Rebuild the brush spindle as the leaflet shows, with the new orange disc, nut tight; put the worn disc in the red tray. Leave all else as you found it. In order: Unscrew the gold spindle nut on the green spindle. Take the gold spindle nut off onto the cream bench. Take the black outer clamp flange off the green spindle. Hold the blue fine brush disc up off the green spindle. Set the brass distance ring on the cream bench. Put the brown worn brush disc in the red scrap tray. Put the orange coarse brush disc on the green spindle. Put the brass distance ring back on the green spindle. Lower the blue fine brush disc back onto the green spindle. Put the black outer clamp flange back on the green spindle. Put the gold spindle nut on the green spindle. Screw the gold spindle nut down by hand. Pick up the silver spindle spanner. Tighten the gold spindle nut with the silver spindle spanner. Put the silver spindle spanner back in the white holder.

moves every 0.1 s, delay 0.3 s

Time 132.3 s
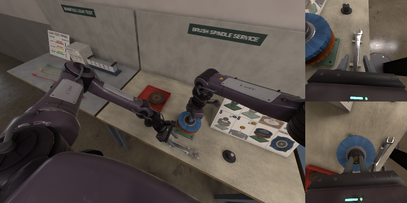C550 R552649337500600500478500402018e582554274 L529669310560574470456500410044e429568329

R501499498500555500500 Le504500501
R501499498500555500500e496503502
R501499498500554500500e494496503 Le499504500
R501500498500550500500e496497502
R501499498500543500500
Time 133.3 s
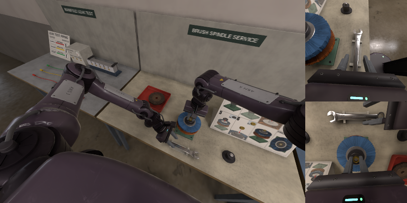C550 R552650338500600500408500540018e583556274 L529670309560574470456500410044e429569328

R501499498500500500509
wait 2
R501499498500497500500
R500499498500481500500
R499500498500464500500
R499499498500453500500
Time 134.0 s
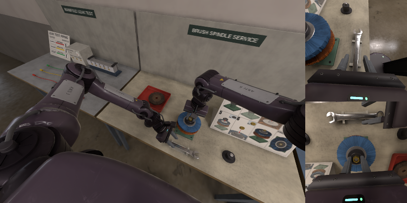C550 R552650338500600500408500538027e583556274 L529670309560574470456500410044e429569328

R500499498500447500500e493487503
R500499498500446500500
R501499499500446500500
R500499498500445500500e491487503
R500499498500445500500
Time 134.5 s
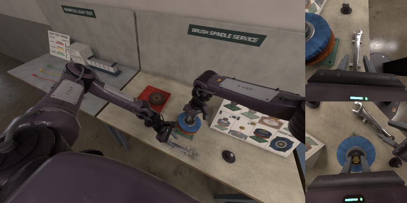C550 R552650338500600500416500446027e580550275 L529669309560574470456500410044e429568328

R501499499500446500500
R500500498500446500500e495494501
R501499498501445500500e498500501
R501499498500445501500e498501501
R501499498500446500500e499504501
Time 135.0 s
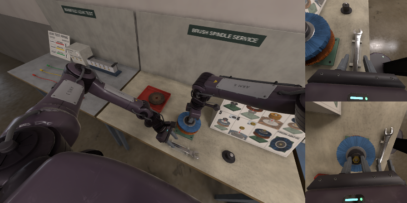C550 R552650338500600500494500400027e577544276 L529670309560574470456500410044e429569328

R500499499500446500500e498503501
R500499498500446500500e499504501
R500499499500445500500
R501500498500445500500e498501501
R501499498500445500500e501503500
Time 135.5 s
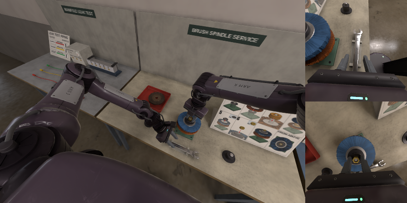C550 R552650338500600500583500444027e577544276 L529670309560574470456500410044e429569328

R501499498500446501500e499503501
R500499498500446501500e498501501
R500499498500445500500e498502501
R500499498500445500500e498502501
R500500498500445500500e496502502
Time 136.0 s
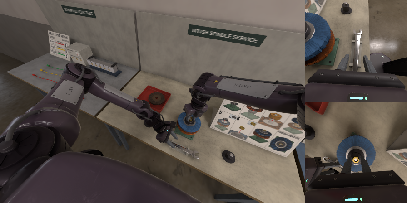C550 R552650338500600500590500543027e577543276 L529670310560574470456500410044e429569328

R501499499500446500500e498502501
R501499498500450500500e498501501
R501499498500457500481e498501501
R500499498500474500500
hold
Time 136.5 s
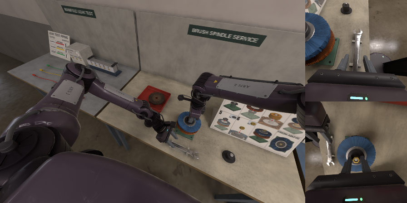C550 R552650337500600500511500599027e577543276 L529670309560574470456500410044e429569328

hold
R500499498500502500500
R500499498500513500500
R500499498500526500500
R500500498500540500500
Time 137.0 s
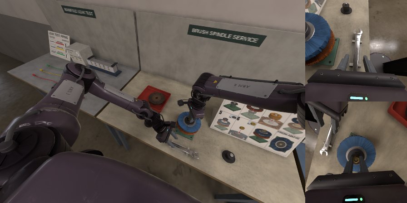C550 R552650337500600500492500600018e577543276 L529670309560574470456500410044e429569328

R500500498500549500500
R500500498501553500500
R500500499501555500500
R500500499500555500500
R500499499501554500500
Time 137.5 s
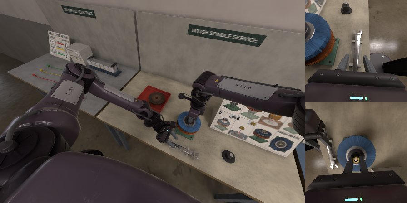C550 R552650337500600500561500579018e580549275 L529670309560574470456500410044e429569328

R500499499501554500500e501508500
R501499499500555500500e498504502
R501499499500555500500e497502502
R501499499501555500500e499499501
R501500499501554500500e499500501
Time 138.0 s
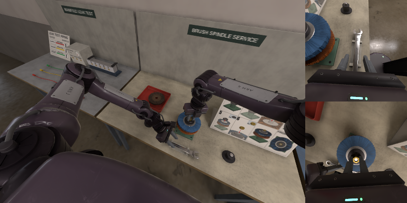C550 R552650338500600500597500477018e582555275 L529670310560574470456500410044e429569329

R501500499500554500500e497502502
R501500499500555500500e497501502
R501500499500555500500e498503502
R501500498500555499500e497503501
R501500498500555499500e497501503
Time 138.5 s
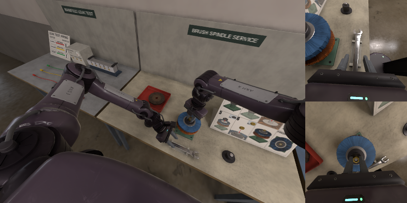C550 R552651338500600500540500408018e582555275 L529670310560574470456500410044e429569329

R501500498500554500500e498501502
R501500498500554500500e498502502
R501500498500555500500e497499502
R501499498500553500500
R501499498500544500500e497500502
